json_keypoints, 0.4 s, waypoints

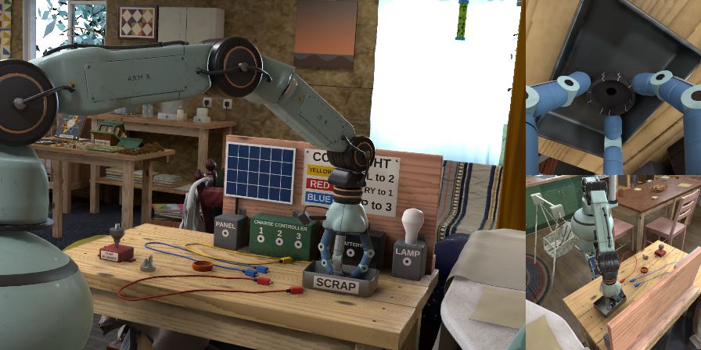R 595 -292 30, -1 -1 -100, 99 16 -1, 43, tips 0 -32 147, 24 13 146, -25 14 146. Base. Camera -693 -761 431, 88 45 -15, 47 -88 6
{"arm": {"points": [595.8, -291.3, 149.7, 563.8, -296.9, 29.9, 626.1, -287.0, 29.4], "thumb": [0.0, -31.7, 146.5], "index": [24.5, 13.3, 145.6], "middle": [-25.4, 14.1, 146.4]}, "base": [0.0, 0.0, 0.000]}

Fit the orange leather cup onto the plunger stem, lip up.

{"arm": {"points": [589.6, -265.7, 206.6, 554.5, -269.5, 86.9, 623.3, -263.2, 86.4], "thumb": [0.0, -32.9, 146.5], "index": [27.8, 15.9, 146.6], "middle": [-28.5, 16.0, 146.3]}}
